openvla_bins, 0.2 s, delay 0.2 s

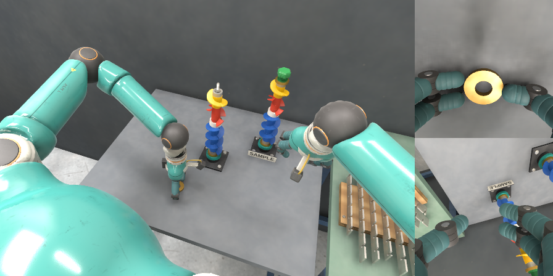R 209 38 640, 6 24 97, -87 -46 17, 33, tips 0 -25 145, 12 25 147, -12 24 146. L -94 156 899, -4 69 73, -5 72 -69, 35, tips 0 26 129, 12 -26 131, -12 -26 131. Base. Camera 763, 3 -69 -72

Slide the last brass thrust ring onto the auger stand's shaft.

128 128 128 128 128 128 66 128 128 128 128 128 128 128 128 128 128 128 128 128 128 128 32 128 130 128 128 127 128 128 127 128 128 128 128
